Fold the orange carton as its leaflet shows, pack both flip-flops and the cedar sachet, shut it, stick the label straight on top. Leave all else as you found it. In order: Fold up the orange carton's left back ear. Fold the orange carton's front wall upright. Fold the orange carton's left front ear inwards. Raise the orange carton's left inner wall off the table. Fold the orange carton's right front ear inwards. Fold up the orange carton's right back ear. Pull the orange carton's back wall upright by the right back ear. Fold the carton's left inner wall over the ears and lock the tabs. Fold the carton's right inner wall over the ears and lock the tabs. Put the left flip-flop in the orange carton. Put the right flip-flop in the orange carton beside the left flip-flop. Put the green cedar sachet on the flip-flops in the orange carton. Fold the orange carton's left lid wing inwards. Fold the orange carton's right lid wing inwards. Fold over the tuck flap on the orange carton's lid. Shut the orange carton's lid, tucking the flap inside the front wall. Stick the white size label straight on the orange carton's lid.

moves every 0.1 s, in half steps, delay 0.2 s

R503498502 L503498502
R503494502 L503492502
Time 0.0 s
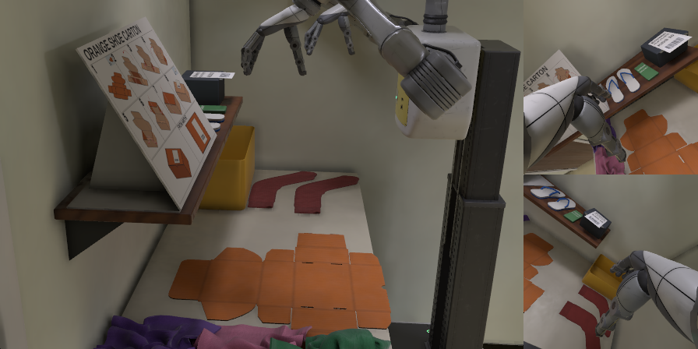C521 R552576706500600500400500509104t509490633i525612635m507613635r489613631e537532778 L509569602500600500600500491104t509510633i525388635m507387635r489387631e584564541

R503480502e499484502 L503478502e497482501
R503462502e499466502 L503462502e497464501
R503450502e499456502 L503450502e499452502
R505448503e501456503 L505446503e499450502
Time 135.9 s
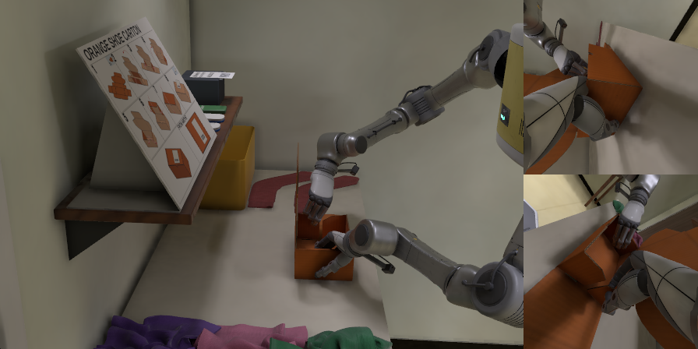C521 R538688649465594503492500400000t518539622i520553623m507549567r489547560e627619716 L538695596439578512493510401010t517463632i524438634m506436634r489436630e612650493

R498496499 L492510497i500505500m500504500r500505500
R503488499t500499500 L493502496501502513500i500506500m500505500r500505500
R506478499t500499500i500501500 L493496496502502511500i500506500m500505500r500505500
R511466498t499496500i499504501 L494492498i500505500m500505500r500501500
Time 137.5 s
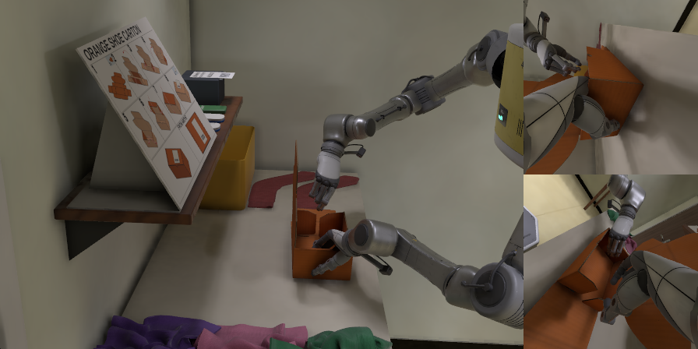C521 R542675649466594502493500400018t516526622i518574624m507547580r489543571e629612722 L537693596435574514490510401004t516464634i523444635m506443635r488443631e612649492

R504498498 Lt501473489
Lt501473489
Lt501473489
Lt501473489
R501498498 L501498491t501473489
L501498481t500473489
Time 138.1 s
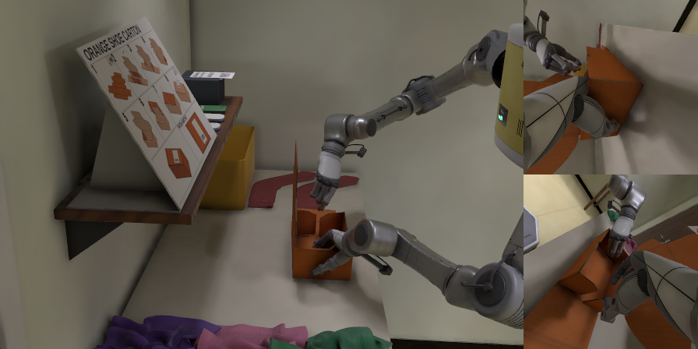C521 R543674649466594502493500400016t516528622i518574624m507547580r489543571e630612722 L537693596435574514489510401004t516464634i523444635m506443635r488443631e612649492

L501498474t500473489
L500498468t500473489
L500498471t500473489
L501498474t500473489
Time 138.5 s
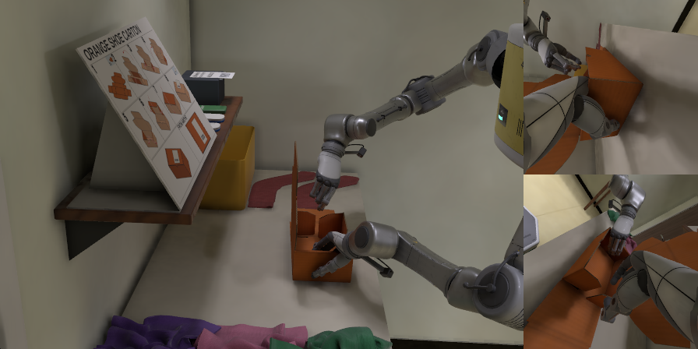C521 R543674649466594502493500400016t516528622i518574624m507547580r489543571e630612722 L536693593435574514490510401004t516464634i523444635m506443635r488443631e612649489

L501498484t499473489
L501500491t499473489
Lt499473489
Lt499473489
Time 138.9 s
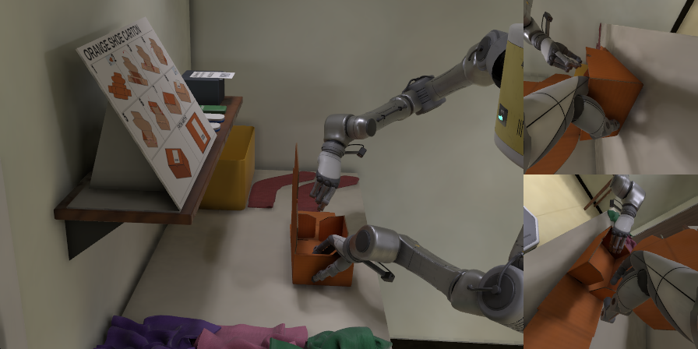C521 R543674649466594502493500400016t516528622i518574624m507547580r489543571e630612722 L536693589434574514490510401004t516464634i523444635m506443635r488443631e613647485

Rt500498500i500501500 L501498498t499477492i499513495m500506497r501503499
Rt499495500i499505500 L498494499500498500500t499490497i500506498m500503499r500501500
Rt499492501i499508500 L496488502500494500500t500501500i500500499m500499500r499500500
Rt498490503i499510502 L498478503499494497500i500499500r499500500
Rt498489506i500510506 L502466504501496491500r500499499
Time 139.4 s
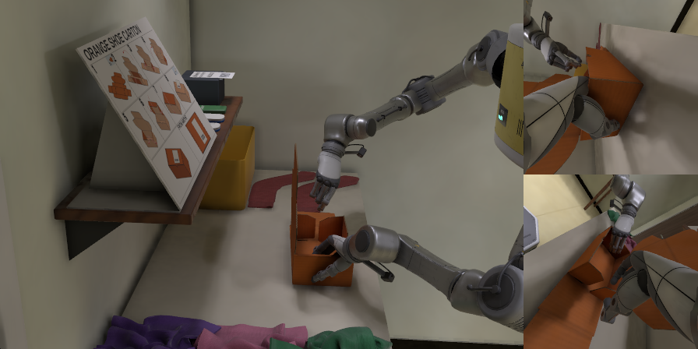C521 R543674649466594502493500400019t516526622i517575624m507547580r489543571e630612722 L536693588435574514490510401005t516464634i523444635m506443635r489443631e612647485

Ri500507505 L505456503500498486500t500499499i499499500m500499499
Rt499496502 L509452501501498481500t500501500i499497500m500498500r500498499
Rt500497501 L512446501501500474500t499504499i500492500m500492500r500495499
L514442500501500469500t499507500i501487501m500488501r501488500
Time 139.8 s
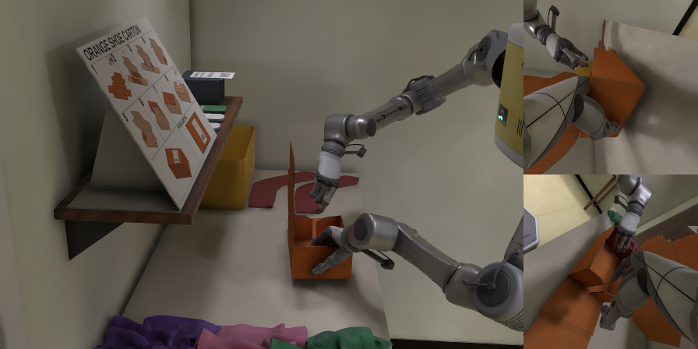C521 R543674649466594502493500400038t513513628i517588629m507547580r489543571e630612722 L536686589440579511494510401009t516467634i522442635m506441634r488440631e607644484

Rt500500501 L516442498499500466500t499509500i502486501m500486501r501488500
Rt500501500 L516444501499500463500t498510500i502487500m500487500r501488501
L514456515497500462500t499506500r500491501
L509472533492502461500t500502500i501495500
